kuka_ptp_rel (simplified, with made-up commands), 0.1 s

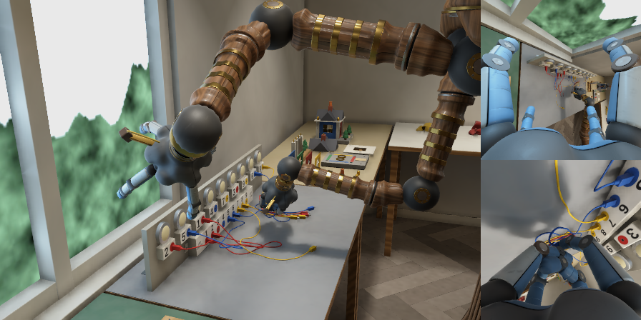R joints -64 15 59 95 -46 -80 56, 692 -252 67, 38 -53 -76, 46 -61 65, 0, tips 0 18 152, 9 0 175, 0 -25 110, -18 0 179. L joints -5 103 112 104 -61 -114 57, 704 455 439, 61 -61 -51, 56 -13 82, 195, tips 0 110 179, 110 0 179, 0 -110 179, -110 0 179. Torso joints 423. Base. Camera 186 1276 747, 37 -88 -29, -93 -38 -3

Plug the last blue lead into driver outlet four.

R: PTP_REL {A1 -1.09, A2 -1.25, A3 0.17, A4 1.02, A5 3.47, A6 2.22, A7 -4.70}
